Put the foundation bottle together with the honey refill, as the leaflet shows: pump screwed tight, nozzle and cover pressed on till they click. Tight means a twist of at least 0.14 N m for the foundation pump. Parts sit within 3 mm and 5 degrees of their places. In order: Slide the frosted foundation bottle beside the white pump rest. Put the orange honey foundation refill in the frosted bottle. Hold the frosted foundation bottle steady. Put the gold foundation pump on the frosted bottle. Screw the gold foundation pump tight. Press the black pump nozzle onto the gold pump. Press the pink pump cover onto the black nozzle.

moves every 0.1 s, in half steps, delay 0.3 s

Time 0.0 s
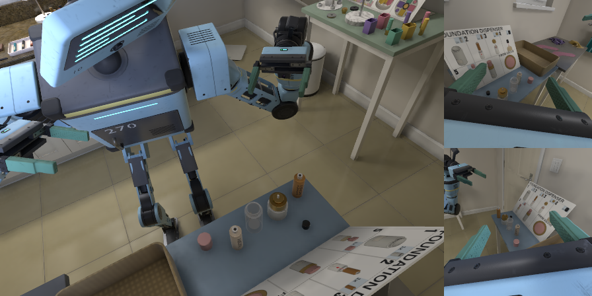C547 R421589336598521494502467406110e318635331 L519602383467523409407509536110e538665450

hold
B499501500
B498504499
B496509497
B494513496
B491517494
B489521493
B488524492
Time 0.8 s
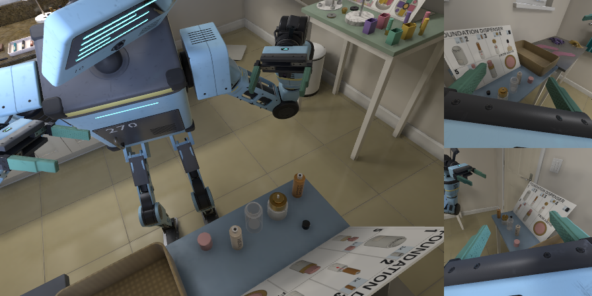C547 R422589337598521494501467406110e319635332 L520602383467524409407509536110e540665451

B487528492
B485531491
B484533490
B483535488
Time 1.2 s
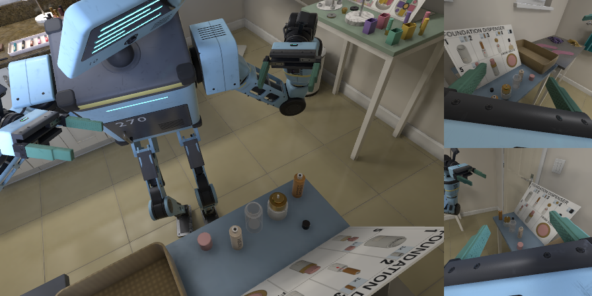C547 R427589344597521492499467406110e324635341 L527602388465523409408509538110e547665455

B482536488
B482537488
B482538488
B481539488
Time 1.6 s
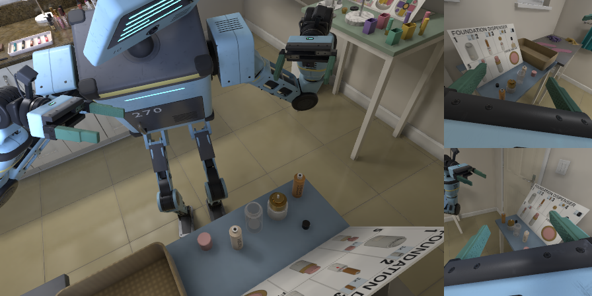C547 R437589354597521489497467406110e333635354 L537602395462523410409509541110e560665461

B481538488
B482536488
B483535489
B484533490
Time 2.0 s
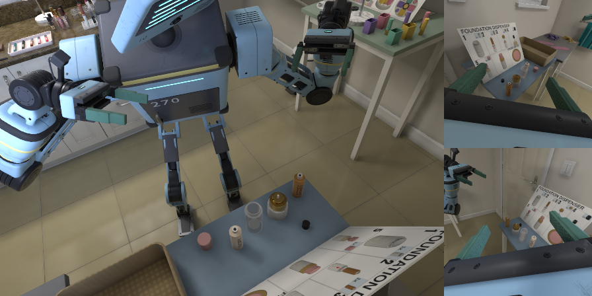C547 R448589365597521486493467406110e344635369 L550602402459524412411509544110e575665468

B485531490
B486529490
B487526492
B489522493
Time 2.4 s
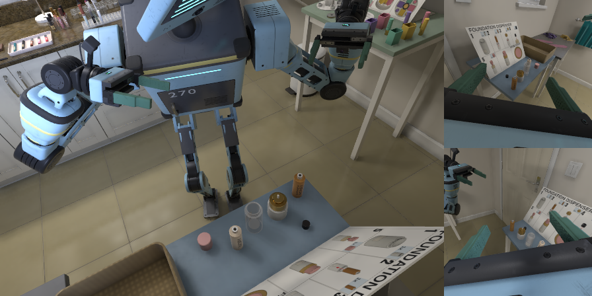C547 R458589375596521482490467406110e355635382 L562602408456523413412509547110e589665473

B491518494
B493514495
B495510497
B497506498
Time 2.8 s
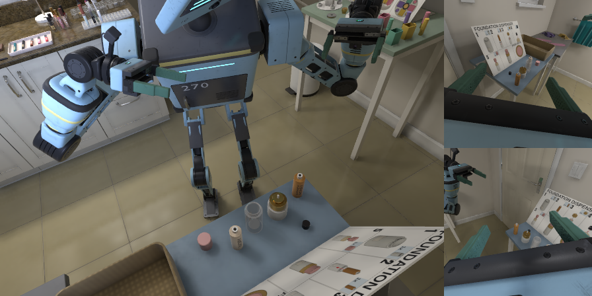C547 R467589382596521480487467407110e363635392 L571602413454523415414509549110e599665477

hold
hold
L493500484503502506460
L489502466508506514460
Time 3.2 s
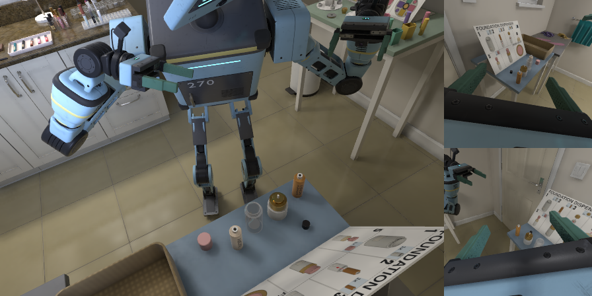C547 R470589385595521479486467407110e367635396 L575602415453523415414509550110e604665478

L478506438514512526465
L464506415518518533500
L447506400524518533500
L435508402527518530500
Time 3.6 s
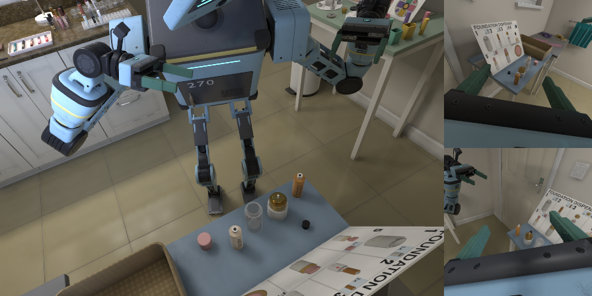C547 R470589385595521479486467407110e367635396 L573602411450523417415503552089e604664478

L427508412524518521500
L426506424522516514500
L433506440520512509500e543402469
L445508456516506504500
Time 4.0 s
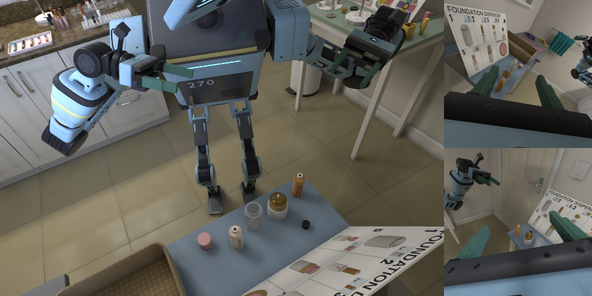C547 R470589385595521479486467407110e367635396 L562604391434523429425474561069e611654473

L454506467513504502500
L459506470511504500500e505462453
L458506468511506500500e487508426
L442512464516506499500e466540394
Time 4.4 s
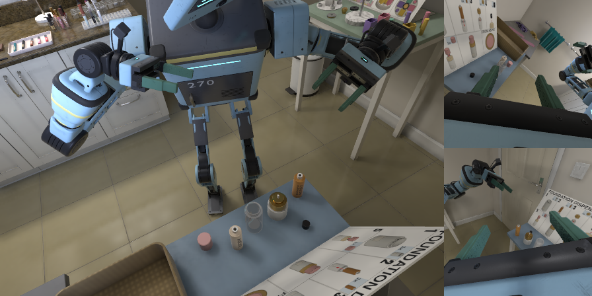C547 R470589385595521479486467407110e367635396 L548606378426528439433460563069e620635466

L424518457518506493500e452536374
L407524454520506489500e443514371
L399532454523504483500e436496375
L397544455524500479500
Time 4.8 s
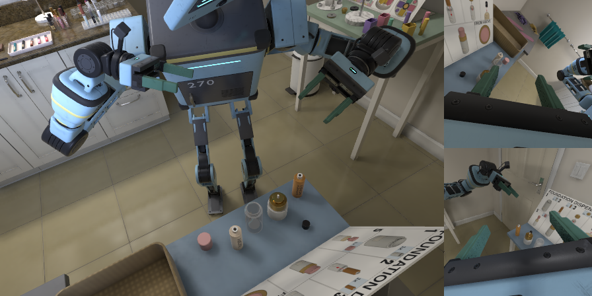C547 R470589385595521479486467407110e367635396 L538608371424534445436453561069e618634451

L400556455523496472500
L407568454520490463500
L424582451515484455500
L450594446509478449500
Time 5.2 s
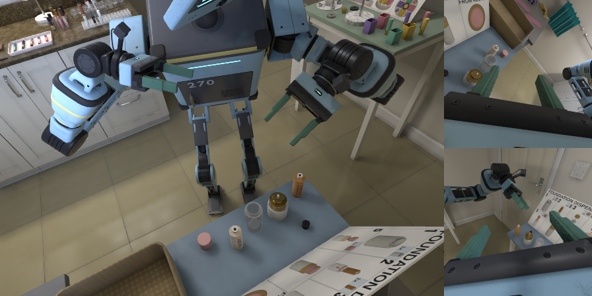C547 R470589385595521479486467407110e367635396 L517616361427552455432451555069e604635423

L485596439502470445500
L511582442496470448500
L519556459493478462500
L517532475496486476500
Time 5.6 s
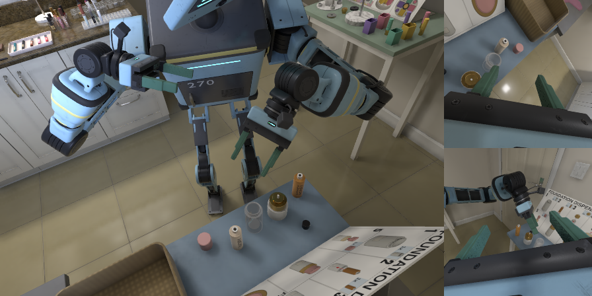C547 R470589385595521479486467407110e367635396 L500633350453576456414470541069e586630404

L511514489499492490500
hold
hold
hold
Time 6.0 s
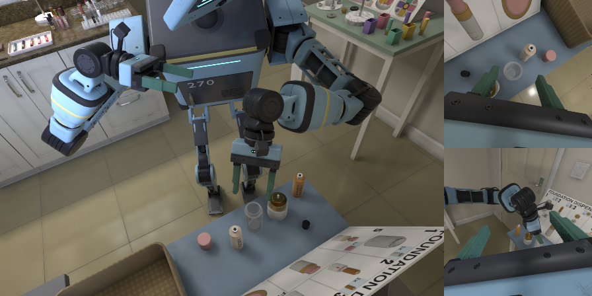C547 R470589385595521479486467407110e367635396 L503646340485584448404499526069e577627398

L500514497
L500526492
L502540490
L502546490499502499500
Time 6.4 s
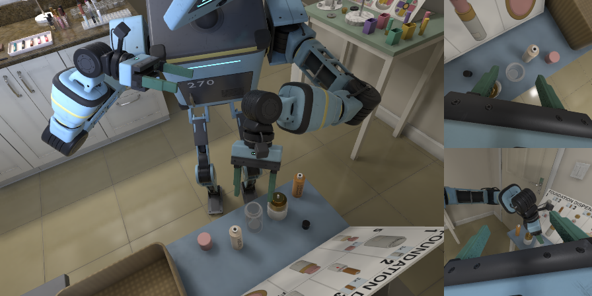C547 R470589385595521479486467407110e367635396 L503646340486584448403500525069e576627398

L500544492
L500536494500500500500
L500528497
L499522499
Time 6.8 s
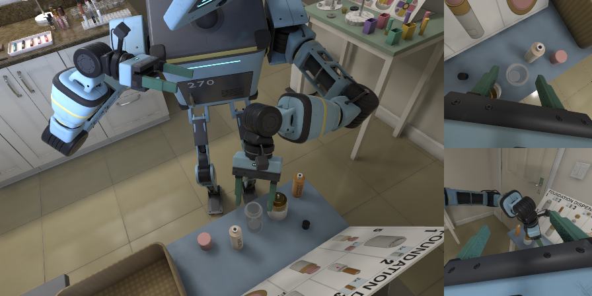C547 R470589385595521479486467407110e367635396 L503655338486584448403500526069e577631399

L499512499
L500504500
hold
L500500500500500500460
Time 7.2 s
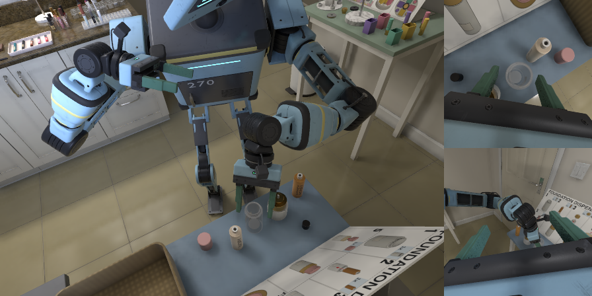C547 R470589385595521479486467407110e367635396 L503661337486584448403500526069e577634400

L500500500500500500460
L500500500500500500460
L500500500500500500460
L500498500500500500490
L500490500500500500490
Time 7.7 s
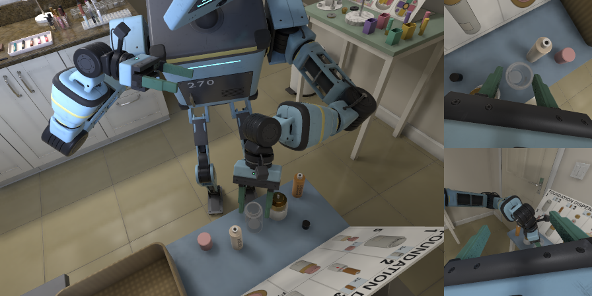C547 R470589385595521479486467407110e367635396 L503661337486584448403500526048e577634400

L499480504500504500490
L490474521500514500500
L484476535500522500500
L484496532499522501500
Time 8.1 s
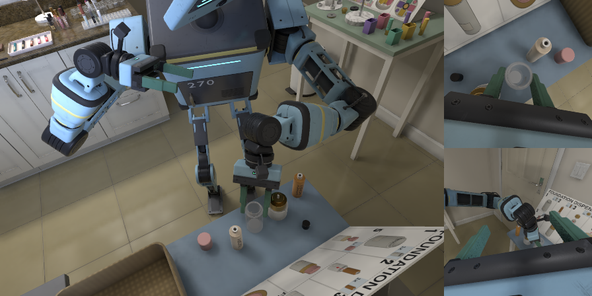C547 R470589385595521479486467407110e367635396 L503660337486584448404500526046e577634400

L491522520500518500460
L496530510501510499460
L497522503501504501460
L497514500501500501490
